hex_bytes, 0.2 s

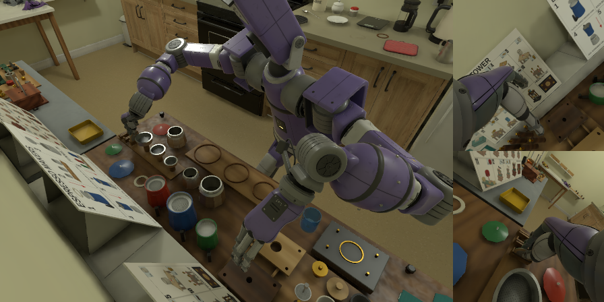R -407 771 907, 0 100 0, -75 0 67, 0, tips 15 39 125, 24 54 127, 6 54 126, -10 40 66. L 67 527 278, 0 100 0, 81 0 59, 96, tips 15 12 123, 21 -106 124, 4 -106 125, -13 -107 122. Base. Camera 832, 0 70 72, 100 0 0

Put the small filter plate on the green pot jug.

8008007D9800800800FFC8008177EA7FD8027F480180A7F0800800800800800800800800800000800800800800800800800800800800800800800800800
